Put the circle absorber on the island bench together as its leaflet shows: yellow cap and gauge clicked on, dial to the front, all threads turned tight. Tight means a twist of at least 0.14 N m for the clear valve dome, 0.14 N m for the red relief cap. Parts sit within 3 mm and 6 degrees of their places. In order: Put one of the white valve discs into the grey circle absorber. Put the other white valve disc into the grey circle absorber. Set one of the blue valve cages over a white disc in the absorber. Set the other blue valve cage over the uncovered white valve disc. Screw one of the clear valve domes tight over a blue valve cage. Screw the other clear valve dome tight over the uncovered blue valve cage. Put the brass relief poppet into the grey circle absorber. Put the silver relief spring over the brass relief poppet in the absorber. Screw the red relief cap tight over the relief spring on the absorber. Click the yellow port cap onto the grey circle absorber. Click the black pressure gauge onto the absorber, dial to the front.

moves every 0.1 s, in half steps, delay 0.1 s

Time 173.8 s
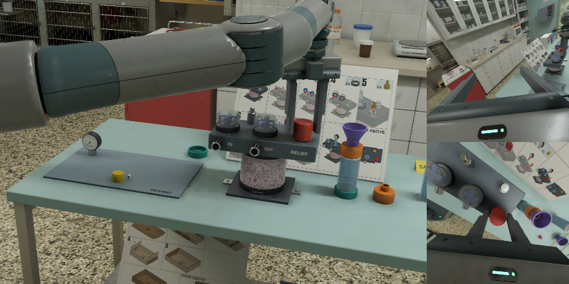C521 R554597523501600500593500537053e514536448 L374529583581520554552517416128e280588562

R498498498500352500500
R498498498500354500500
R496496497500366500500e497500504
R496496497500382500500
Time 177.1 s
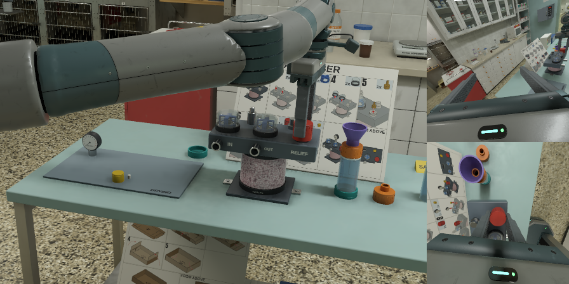C521 R554597524500600500442500419042e514535447 L374529583581520554552517416128e280588562

R499498496500646500500
R499496496500634500500
R499496496500616500500
R499496496500580502500
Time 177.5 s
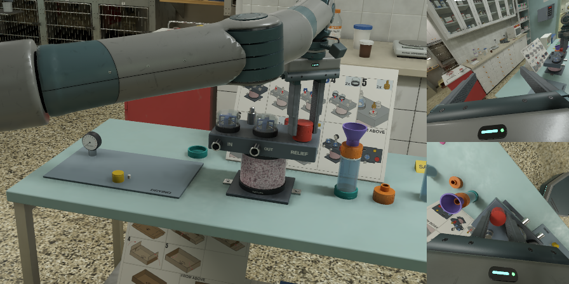C521 R554597524500600500401500483042e514535447 L374529583581520554552517416128e280588562

hold
hold
R497496495500506500500
hold
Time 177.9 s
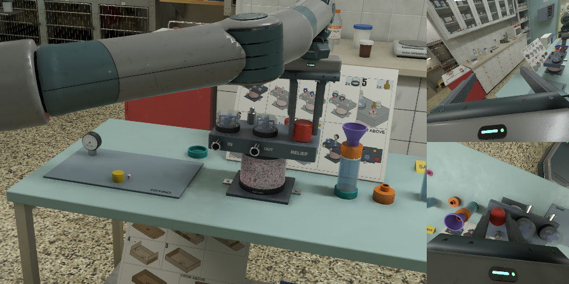C521 R554597524500600500400500509042e514535447 L374529583581520554552517416128e280588562

hold
hold
R497496495500500502511
hold
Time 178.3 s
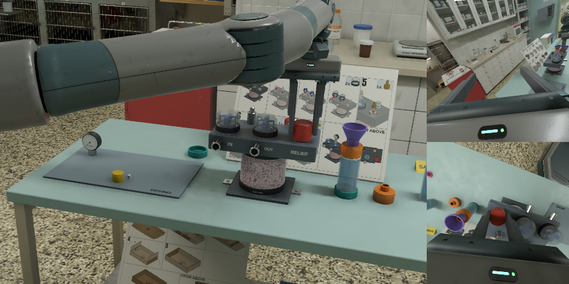C521 R554597524500600500401500511052e514535447 L374529583581520554552517416128e280588562

hold
R498498500500498500500
R498498502500492500500
R498498500500452498500
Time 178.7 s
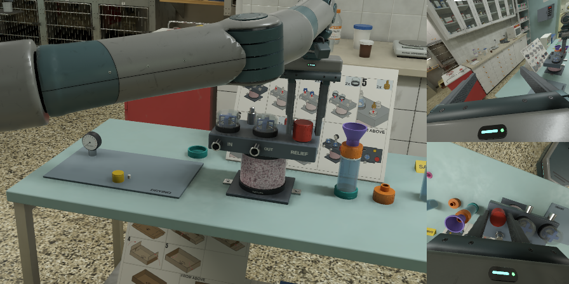C521 R554597523499600500400499510053e514535448 L374529583581520554552517416128e280588562

R496498499500408500500e495496507
R496498497500374500500
R496496497500358500500
R498496498500352500500
